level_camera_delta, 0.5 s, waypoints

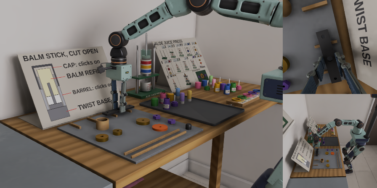R -90 402 1293, 0 100 0, -74 0 67, 32. Base. Camera 441, 0 26 97, 100 -1 0

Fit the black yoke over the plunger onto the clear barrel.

R508307502500500500494 B500500500
